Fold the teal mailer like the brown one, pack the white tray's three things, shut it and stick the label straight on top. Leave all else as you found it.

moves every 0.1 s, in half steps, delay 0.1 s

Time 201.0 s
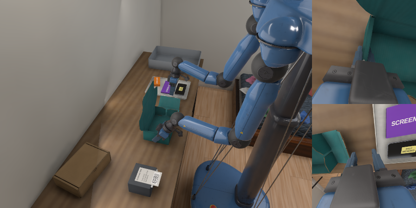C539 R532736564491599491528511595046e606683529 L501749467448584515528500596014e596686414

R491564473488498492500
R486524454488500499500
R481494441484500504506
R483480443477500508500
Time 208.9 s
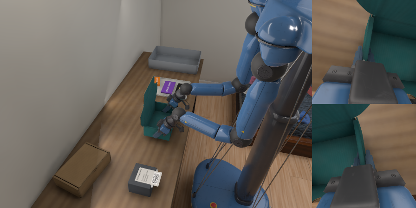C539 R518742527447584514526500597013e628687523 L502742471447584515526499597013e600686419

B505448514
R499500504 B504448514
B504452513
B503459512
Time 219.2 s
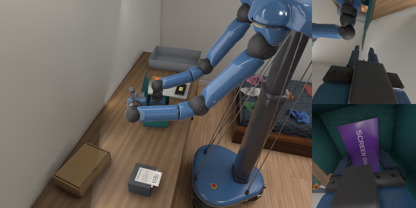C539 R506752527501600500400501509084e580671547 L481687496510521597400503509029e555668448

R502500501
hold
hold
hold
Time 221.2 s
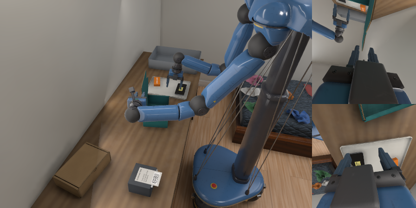C539 R538730580494600500402494521084e619686562 L481686496510521597400503509029e555668448

R556524590499510489500
R553536585500508492500
R549548578502504494500
R534536551
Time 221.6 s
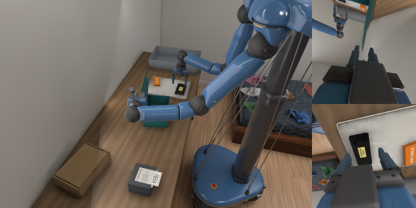C539 R549736596499600499403500526084e621686564 L481686496510521597400503509029e555668448

hold
hold
R498500499
R500502500
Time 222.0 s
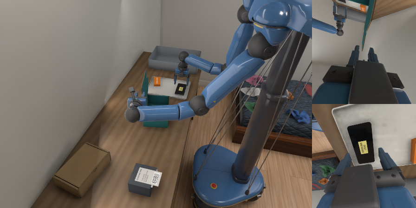C539 R552740601500600500403500526084e622686564 L481686496510521597400503509029e555668448

R500520500
R499544502500502500500
R499548502
R500536500500500500500
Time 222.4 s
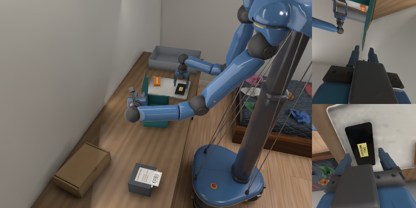C539 R552746601500600500404500527084e622686564 L481686496510521597400503509029e555668448

R500526500
R500520500
R501510498
hold
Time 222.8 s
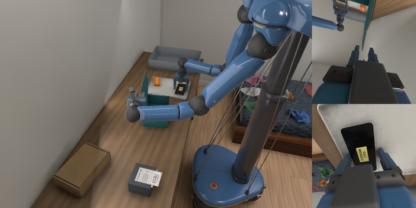C539 R551752601501600500404501527084e622686564 L481686496510521597400503509029e555668448

hold
R500500500500500500496
hold
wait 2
R502498501500500500496
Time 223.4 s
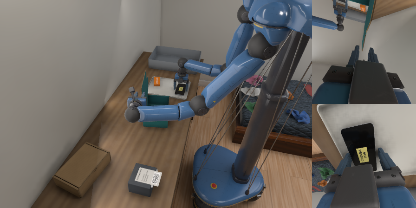C539 R551752601501600500404501527080e622686564 L481686496510521597400503509029e555668448

hold
R500500500500500500496
hold
R500500500500500500496
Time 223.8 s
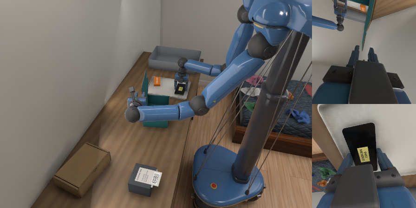C539 R552752601501600500404501527073e622686564 L481686496510521597400503509029e555668448

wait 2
R500488500
R500472500
R500450500
R500432500
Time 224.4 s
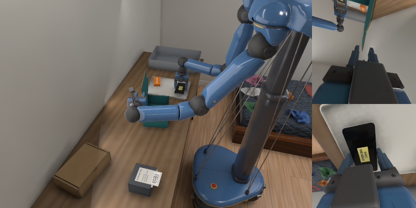C539 R552749601501600500404501527073e622686564 L481686496510521597400503509029e555668448

R500448500
R500480500
hold
hold
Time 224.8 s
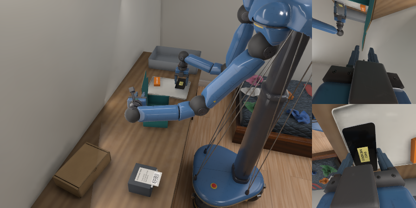C539 R552739601501600500404501527073e622686564 L481686496510521597400503509029e555668448

hold
R481478470501496504500
R461458437502492509500
R454454425501490511500
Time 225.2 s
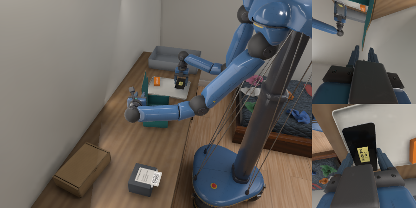C539 R550737598499600500403499526073e622686564 L481686496510521597400503509029e555668448

R454456425501490511500
R453460424501490511500
R453470423500492508500
R451484422500494506500
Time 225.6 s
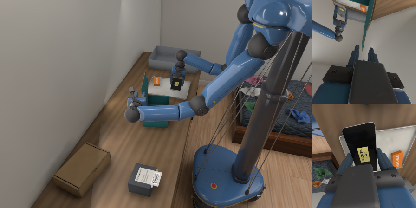C539 R539728582491600502402491518073e620686562 L481686496510521597400503509029e555668448

R448494419
R446498417499496502500
R448500419499496502500
R448500419499496504500
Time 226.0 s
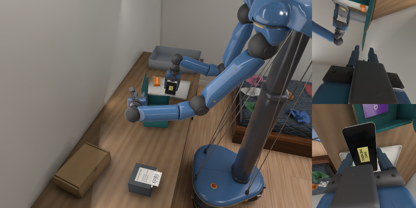C539 R528726564488599502402488514073e613685560 L481686496510521597400503509029e555668448

R448500419499496504500
R450500420499496502500
R450500420499496502500
R448500419499496504500
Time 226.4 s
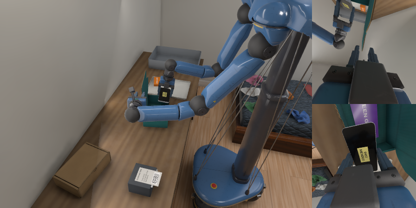C539 R516727546487599502402487511073e602682556 L481686496510521597400503509029e555668448

R451506422499496502500
R467534439500498494500
R486566461499500483500
R497584482497500481500
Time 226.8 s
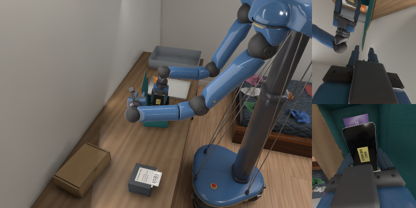C539 R506730529488599502401488509073e590677549 L481686496510521597400503509029e555668448

R501584496497500482500
R503564503
R503536503501500498512
R502514501500500500500
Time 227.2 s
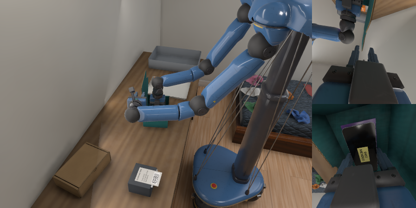C539 R506748527500600500400500509073e581672547 L481687496510521597400503509029e555668448

R500502500
hold
hold
hold
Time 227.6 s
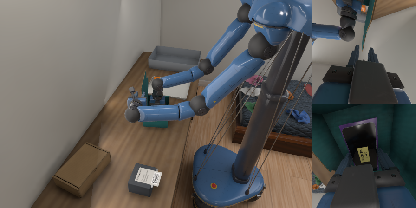C539 R506750527500600500400500509084e580671547 L481686496510521597400503509029e555668448

hold
hold
hold
R500498500e500506500 L500498500e498504499
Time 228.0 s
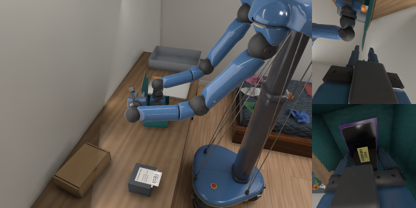C539 R506750527500600500400500509085e581671547 L481686496510521597400503509029e555668448

R500498500e504518501 L500498500e500514500
Re506528502 Le500526500
Re506534502 Le500530500
Re504530501 Le498528499
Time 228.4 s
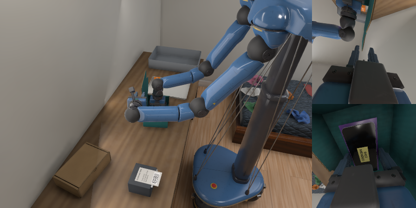C539 R506750527500600500400500509085e581675547 L481686496510521597400503509029e555671448

R502500501e502522501 Le498520499
Re500512500
R500500500
hold
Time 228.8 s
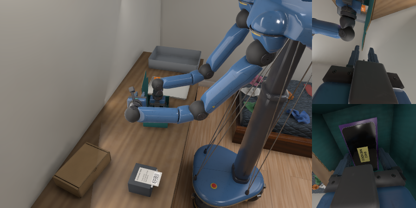C539 R506750527500600500400500509085e582680547 L481686496510521597400503509029e555675448

hold
R502454509502500509500 L500502500
R502410521501500517500
R504402537501500519500 L502498501
R506412552501500517496
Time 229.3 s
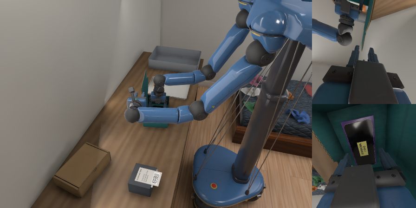C539 R506740529494600500401494509085e587683549 L481687496510521597401504509029e555675448

R510442575501500511500
R510472596502500507500
R510490607
R512498607501500502500
